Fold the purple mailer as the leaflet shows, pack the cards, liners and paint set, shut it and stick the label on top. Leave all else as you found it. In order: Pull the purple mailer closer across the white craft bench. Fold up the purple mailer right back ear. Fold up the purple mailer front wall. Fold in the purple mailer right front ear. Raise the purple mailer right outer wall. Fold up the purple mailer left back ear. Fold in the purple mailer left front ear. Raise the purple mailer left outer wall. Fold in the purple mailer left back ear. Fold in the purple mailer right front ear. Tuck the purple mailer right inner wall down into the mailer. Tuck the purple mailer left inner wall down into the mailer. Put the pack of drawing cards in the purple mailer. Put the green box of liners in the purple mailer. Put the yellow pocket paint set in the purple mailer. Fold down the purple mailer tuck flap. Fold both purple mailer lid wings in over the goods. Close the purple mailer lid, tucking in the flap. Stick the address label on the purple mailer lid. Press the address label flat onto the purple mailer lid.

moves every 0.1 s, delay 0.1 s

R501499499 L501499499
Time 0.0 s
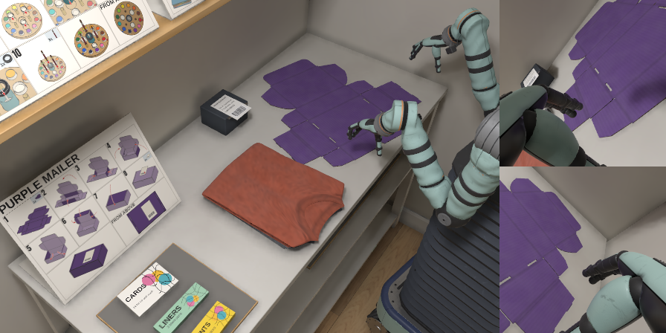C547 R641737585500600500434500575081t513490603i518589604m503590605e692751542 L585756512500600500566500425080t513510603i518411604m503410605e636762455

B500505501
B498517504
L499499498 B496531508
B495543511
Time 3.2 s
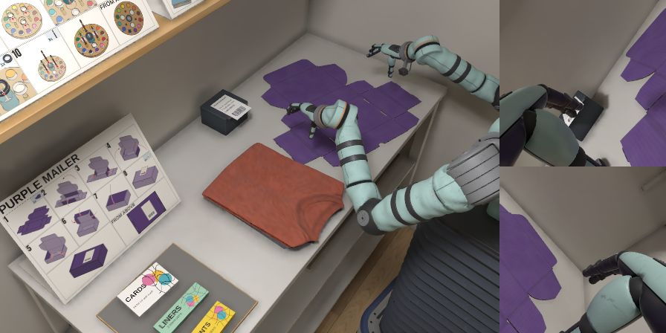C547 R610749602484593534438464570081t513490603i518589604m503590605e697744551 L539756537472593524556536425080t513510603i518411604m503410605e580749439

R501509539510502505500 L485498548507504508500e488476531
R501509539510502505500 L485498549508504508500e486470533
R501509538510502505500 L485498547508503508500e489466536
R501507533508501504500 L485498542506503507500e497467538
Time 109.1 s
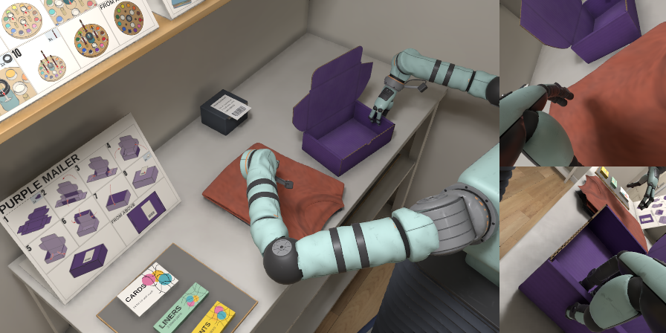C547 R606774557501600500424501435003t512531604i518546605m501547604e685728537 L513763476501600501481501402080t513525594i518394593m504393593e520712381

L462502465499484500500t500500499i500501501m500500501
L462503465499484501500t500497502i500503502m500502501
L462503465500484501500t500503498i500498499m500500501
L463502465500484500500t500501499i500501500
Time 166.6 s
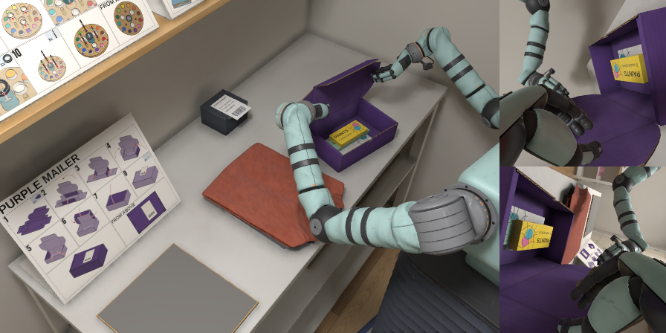C547 R600741573425558534457497410020t513515604i518548605m503547605e683742529 L546741531485557580402504479016t513474603i518446604m503443605e549744430

R500498499t500507500i500496500m500496500 Lt500498501i500503501m500504501
Rt500506500i500495500 Lt500497500m500504500
Rt500506500 Lt500497500i500504500m500505500
Rt500506500 Lt500496500i500506500m500506500
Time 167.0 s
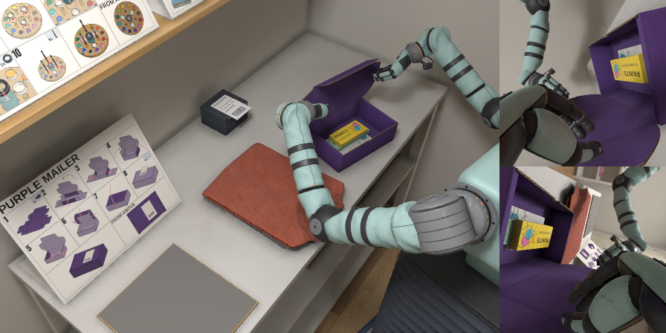C547 R600741573425558534457497410008t513523604i518544606m503542605e683742529 L546741531485557580402504479012t513472604i518449606m503447605e549744430

Rt500506500 L500498498t500496500i500506500m500505500
Rt500505500 L499498497i500505500m500505500
Rt500505500 Lt500496500i500506500m500506500
Rt500505500 Lt500496500m500505500
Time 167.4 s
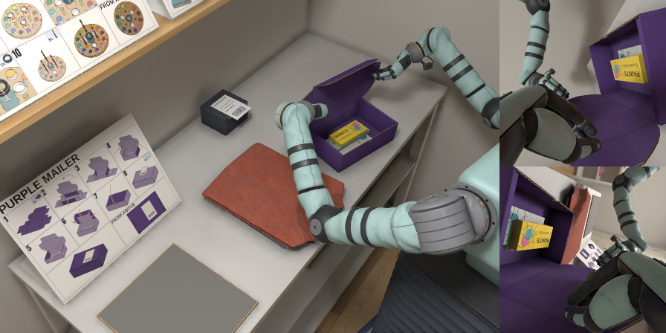C547 R600741573425558534457497410000t513529604i518542605m503542605e683742529 L546740530485557580402504479002t513469604i518455606m503453605e549744429

Rt500505500 Lt500496500m500504500
Rt500505500 Lt500495499i500503499m500502499
R503498501500498501500t500498500i500506500m500506500 L499498498500502500500t500497499i500502499m500500499
R509497505499495501500i500506500 L496498496501505499500t500500499i500499500m500497500
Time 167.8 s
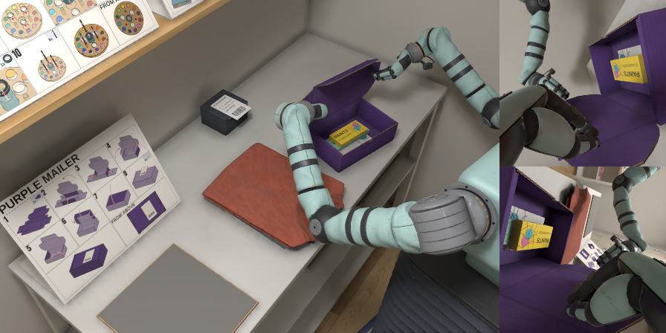C547 R600741573425557533457496410000t513533605i518543606m503542605e683742529 L546740530485557580402504479000t513466605i518457606m503458605e549744429

R513496508498494501500m500506500 L494496495501508498500t500504500i500495500m500494500
R514496509498493501500t500496500i500505500m500505500 L493496495501509498500t500507500i500493499m500492500
R515495510498492501500t500496500i500504500m500504500 L493496494501509498500t500505500m500495500
R515496510498492501500t500495500i500505500m500505500 L492496494500509498500t500506500i500493500m500494500
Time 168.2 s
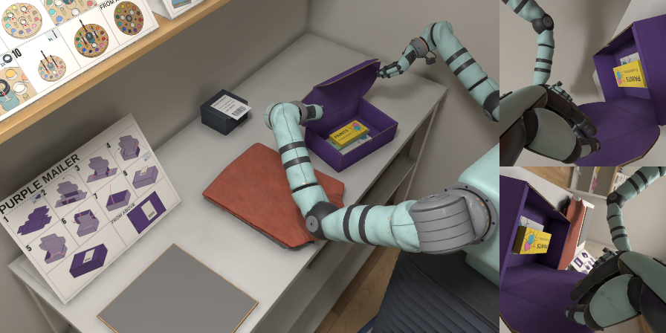C547 R606740577421557524467493406007t513530605i518549605m503549605e684738532 L543740529496557582401506491004t513470604i518453605m503452605e546742430

R513496510498493501500t500496500 L492496495500509498500
R512496509499493500500t500495500i500505500m500505500 L493496495500509498500t500506500i500494500m500494500
R507496508499495500500 L493496499500506498500t500505500i500495500m500495500
R499497508t500495500i500505500m500505500 L493498504500502499500t500506500i500494500m500494500
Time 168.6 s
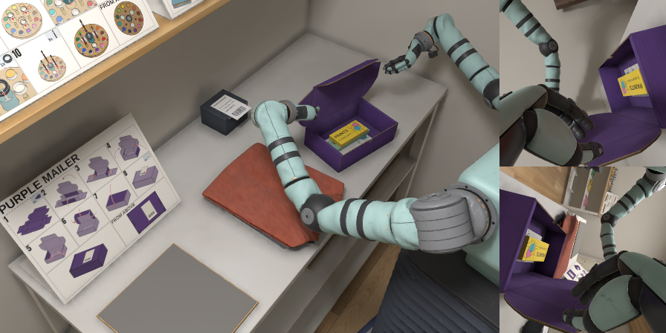C547 R611739582418556513478490403017t513525605i518554605m503554605e684730536 L540739527509556582401510504016t513475604i518446605m503446605e543736432

R494498508 L493498507
R492498508t500494500i500505500m500505500 L493497508t500505500i500495500m500495500
R491498505t500496500 L497499509
R489499499i500503500m500503500 L502500510
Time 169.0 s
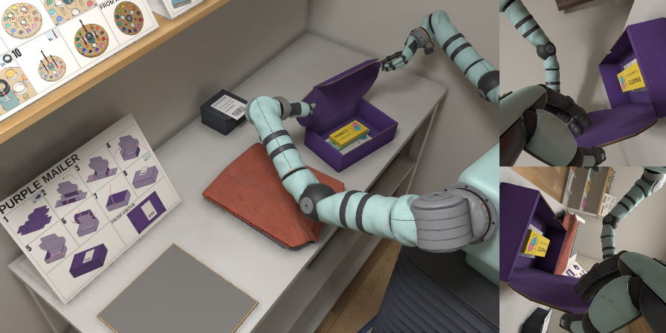C547 R609738586418556512478489403027t512520605i518559605m503559605e678725539 L537738531510556582401510505027t512480604i518440605m503440605e543732436

R488500495t500498500 L507500509
R489500492 L509500508
R492499492 L508500505
hold
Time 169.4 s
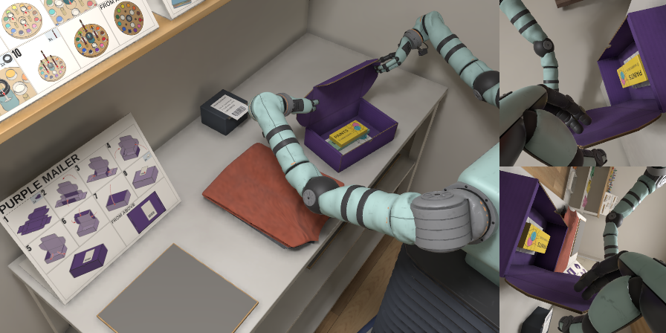C547 R604739584418556512478490403032t512517605i518561605m503562605e675725539 L540739536510556582401510505031t512482604i518439605m503439605e545729440

hold
R500498498
hold
R499499498t501503500i500498500m500499500 L500499499t500499500
R498501497501501500500t501510498i500495499m500497499 L501501500500499501500t501493499i499504500m500502500
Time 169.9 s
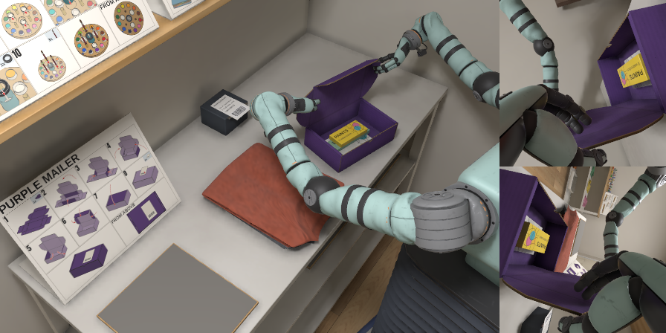C547 R603739584418556513478490403032t512517605i518561605m503562605e675725538 L540739536510556582401510505031t512482604i518439605m503439605e545730440

R497502497t500504500i500496500m500496500 L502502501t500498500i500501500
R498502497500501500500t501511497i500493498m500496499 L502502500500499500500t500496500i500503500
R500500496500501500500t502518494i499488497m500494498 L502500499t501487497i500509498m500505499
R501498494501502499500t503530487i499481493m501490496 L503499497501498501500t503474491i499517495m501509498
